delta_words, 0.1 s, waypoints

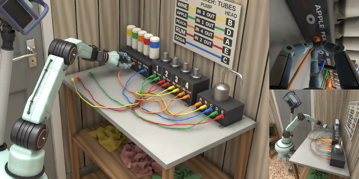R -20 923 1999, 81 41 43, 58 -67 -46, 5, tips 0 -11 146, 8 4 144, -9 6 145. Base. Camera 975, 1 48 88, 100 -1 0

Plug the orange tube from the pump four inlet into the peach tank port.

R right 6 down 2 away 2 tipaway 2 tipleft 1 close 5t500505498i498500500m506496498 B500500500
